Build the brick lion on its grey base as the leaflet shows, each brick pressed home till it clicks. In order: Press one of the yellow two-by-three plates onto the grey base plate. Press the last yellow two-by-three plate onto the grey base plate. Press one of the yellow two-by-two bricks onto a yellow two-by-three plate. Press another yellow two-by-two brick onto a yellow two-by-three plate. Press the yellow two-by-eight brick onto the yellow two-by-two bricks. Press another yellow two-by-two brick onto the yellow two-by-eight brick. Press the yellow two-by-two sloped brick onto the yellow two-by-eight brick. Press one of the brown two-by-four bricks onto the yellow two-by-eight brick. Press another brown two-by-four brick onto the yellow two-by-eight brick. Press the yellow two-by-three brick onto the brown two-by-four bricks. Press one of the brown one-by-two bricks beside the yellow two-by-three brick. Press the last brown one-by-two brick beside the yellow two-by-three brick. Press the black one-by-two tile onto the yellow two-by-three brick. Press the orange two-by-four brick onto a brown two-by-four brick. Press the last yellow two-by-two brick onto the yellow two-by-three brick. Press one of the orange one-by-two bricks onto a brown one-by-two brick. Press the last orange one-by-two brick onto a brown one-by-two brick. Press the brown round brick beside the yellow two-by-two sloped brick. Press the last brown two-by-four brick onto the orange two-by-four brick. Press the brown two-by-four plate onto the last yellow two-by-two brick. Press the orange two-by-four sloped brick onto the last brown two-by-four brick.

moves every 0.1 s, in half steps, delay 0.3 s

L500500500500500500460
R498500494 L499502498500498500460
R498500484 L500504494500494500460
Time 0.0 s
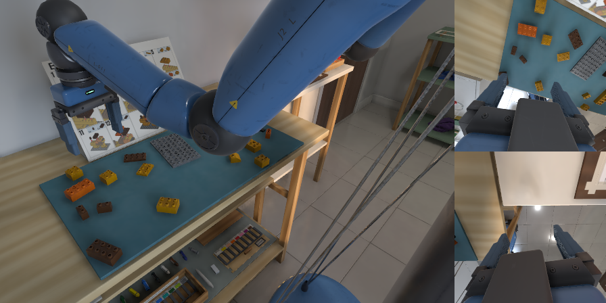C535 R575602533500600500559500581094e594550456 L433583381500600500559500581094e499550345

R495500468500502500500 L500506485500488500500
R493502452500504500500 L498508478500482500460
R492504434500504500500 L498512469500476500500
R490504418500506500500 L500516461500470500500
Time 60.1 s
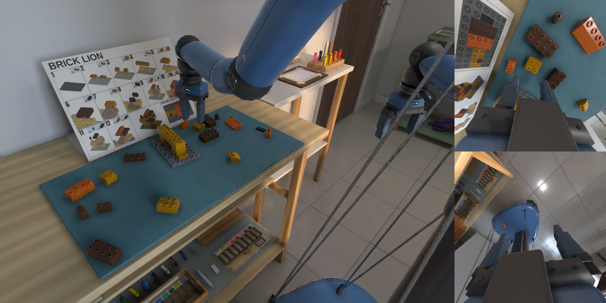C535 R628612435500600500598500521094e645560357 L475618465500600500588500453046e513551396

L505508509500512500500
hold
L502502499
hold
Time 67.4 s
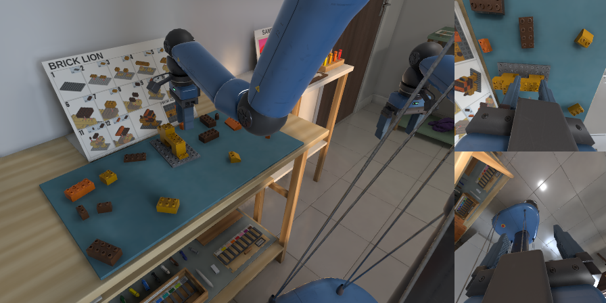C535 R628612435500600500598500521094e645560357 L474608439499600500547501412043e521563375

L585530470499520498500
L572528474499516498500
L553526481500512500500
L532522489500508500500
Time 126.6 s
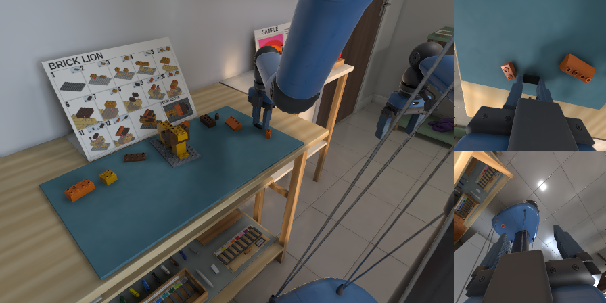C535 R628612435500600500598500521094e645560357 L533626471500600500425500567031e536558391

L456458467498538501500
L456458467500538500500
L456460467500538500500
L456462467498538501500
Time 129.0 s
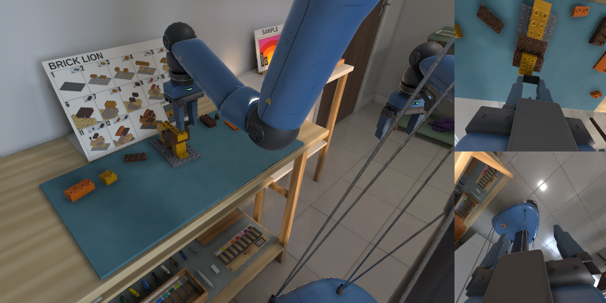C535 R628612435500600500598500521094e645560357 L474601428500600500575500566031e523565368

hold
L500500500
L500500500
hold
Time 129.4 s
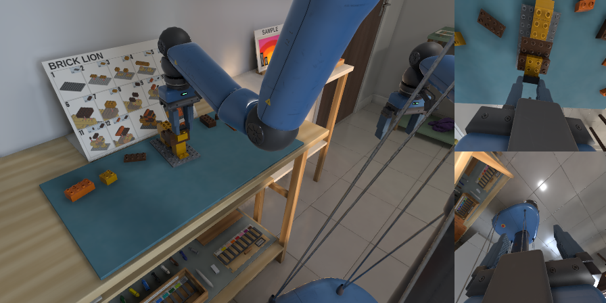C535 R628612435500600500598500521094e645560357 L471604426500600499581500559031e523565368

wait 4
L502502499
L504506499
L501506498
L499506498
L500506500
L502508499
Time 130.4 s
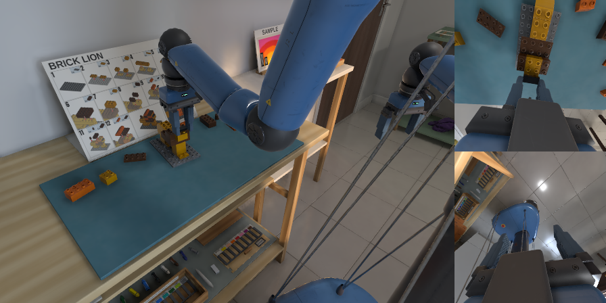C535 R628612435500600500598500521094e645560357 L471604426500600500581500559031e523565368

L502510499
L502514499
L502512499
hold
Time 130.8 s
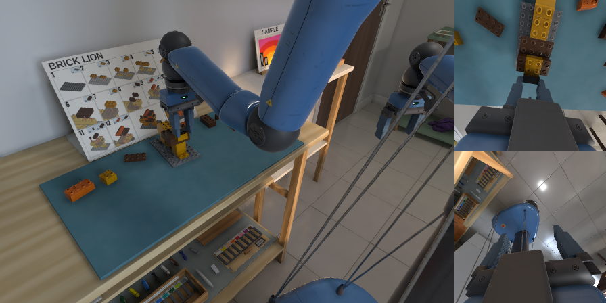C535 R628612435500600500598500521094e645560357 L472606426500600500581500559031e523565367

L500508500
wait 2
L500504500
L500500500499500498510
L500500500499500498509
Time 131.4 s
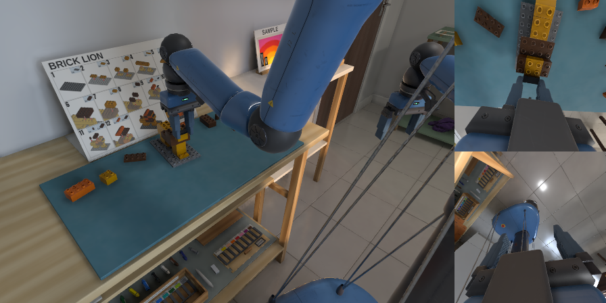C535 R629612435500600500598500521094e645560357 L472607426499600500581500559031e523565367

hold
L500500500500500500500
hold
hold
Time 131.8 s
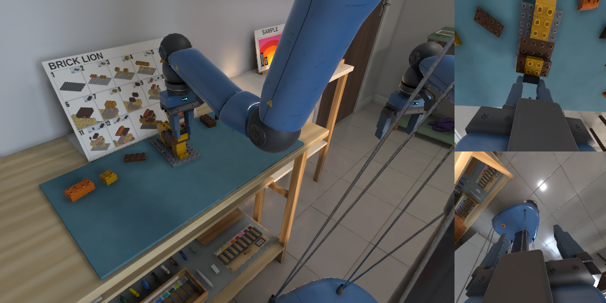C535 R628612435500600500598500521094e645560357 L471607426500600500581500559031e523565367

L500496500
L500486500
L498476499
L485474492500498500500
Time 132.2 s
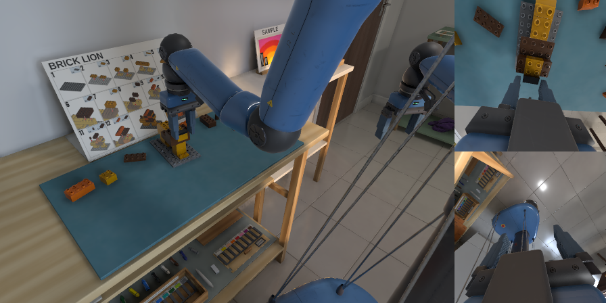C535 R628612435500600500598500521094e645560357 L472607426500600500581500559040e523565367

L470478481500496500522
L448488471500492500500
L427498460500490500500
L414508453500488500500
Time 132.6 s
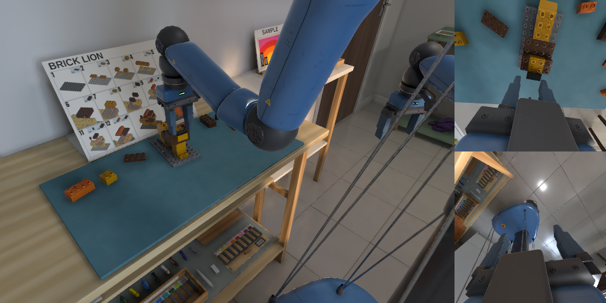C535 R628612435500600500598500521094e645560357 L469602424500600500580500560040e522565368

L409516450500488500500
L409522448500488500500
L409526448501488502500
L411530450499488502500
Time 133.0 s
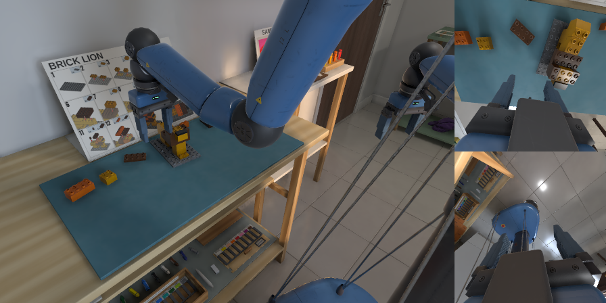C535 R628612435500600500598500521094e645560357 L453603415500600500575499566062e516563368

L409534450498486501500
L409536450501486502500
L411534450501488502500
L419532456499490502500
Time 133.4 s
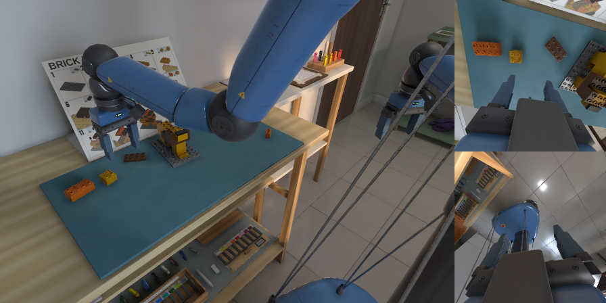C535 R628612435500600500598500521094e645560357 L433609403501600500568500573062e505560368

L432530463499490502500
L451526474500492500500
L471520485
L488512493501498502500
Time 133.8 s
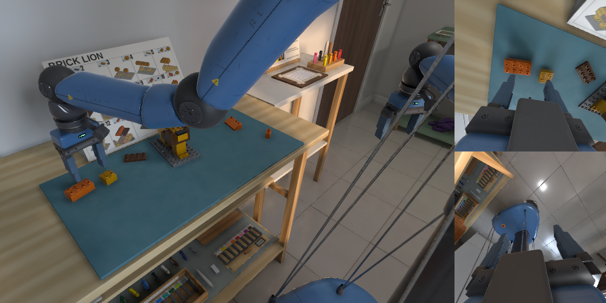C535 R628612435500600500598500521094e645560357 L414617393500600500561500579062e491552367

L495506497
L498502501
hold
hold
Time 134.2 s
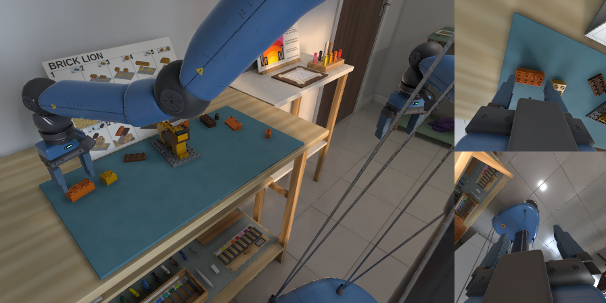C535 R628612435500600500598500521094e645560357 L408621390500600500559499581062e483547367

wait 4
L502504499
L502508499
L502512499
L500514500
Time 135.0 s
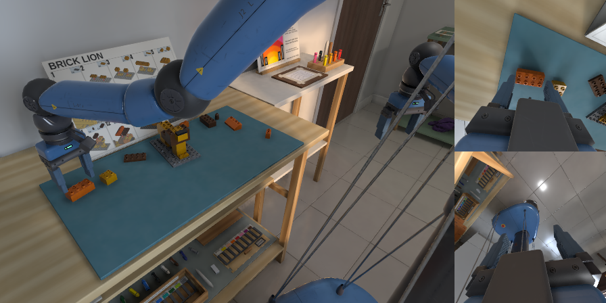C535 R628612435500600500598500521094e645560357 L408621390500600500559500581062e483547367

L500510500
L500506500
hold
hold
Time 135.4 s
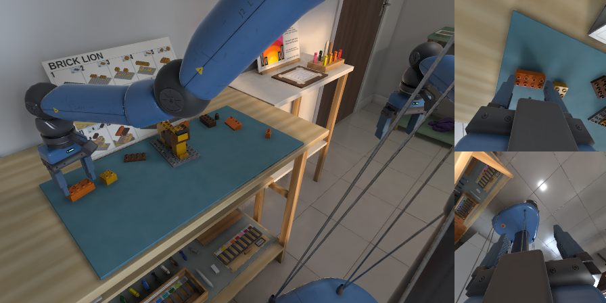C535 R628612435500600500598500521094e645560357 L408624390500600500559500581062e483547367

L500500500500500500460
L500500500500500500460
L500500500500500500460
hold
L502500499500500500460
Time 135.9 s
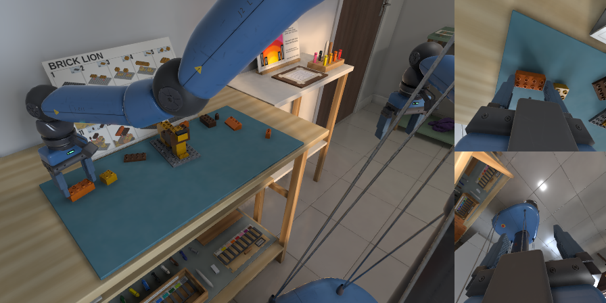C535 R628612435500600500598500521094e645560357 L408625390500600500559500581062e482547367

L502500499500500500490
L500496500500500500490
L503478503500502500490
L511458509
